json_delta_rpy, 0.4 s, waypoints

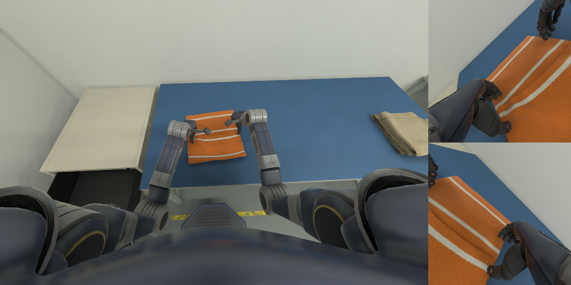R 561 -147 256, 0 0 -100, 98 19 0, 66, tips 15 7 124, 21 87 125, 4 87 125, -13 88 122, -28 89 109. L 517 87 256, -1 1 -100, -100 9 1, 59, tips 15 -10 125, 21 -84 125, 4 -84 125, -13 -85 121, -27 -86 110. Base. Head -3 60. Camera 100 -4 904, 49 -2 -87, -5 -100 0

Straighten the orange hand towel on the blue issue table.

{"right": {"position": {"x": -21.5, "y": 1.7, "z": -18.9}, "rotation": {"roll": 0.1, "pitch": 0.2, "yaw": 0.9}, "grip": 0.71, "thumb": {"thumb_x": 0.1, "thumb_y": -1.5, "thumb_z": 0.0}, "index": {"index_x": 0.0, "index_y": 1.8, "index_z": 0.0}, "middle": {"middle_x": 0.0, "middle_y": 1.8, "middle_z": 0.0}, "ring": {"ring_x": 0.0, "ring_y": 1.3, "ring_z": 0.0}, "little": {"little_x": -0.4, "little_y": 1.8, "little_z": 0.0}}, "left": {"position": {"x": 11.2, "y": 0.9, "z": -17.4}, "rotation": {"roll": 0.1, "pitch": 0.1, "yaw": -0.2}, "grip": 0.71, "thumb": {"thumb_x": 0.1, "thumb_y": 4.5, "thumb_z": 0.0}, "index": {"index_x": 0.0, "index_y": -4.7, "index_z": 0.0}, "middle": {"middle_x": 0.0, "middle_y": -4.6, "middle_z": 0.1}, "ring": {"ring_x": 0.0, "ring_y": -4.5, "ring_z": 0.0}, "little": {"little_x": -0.2, "little_y": -5.2, "little_z": -1.0}}, "base": {"forward": 0.0, "left": 0.1, "turn_left": 0.0}}
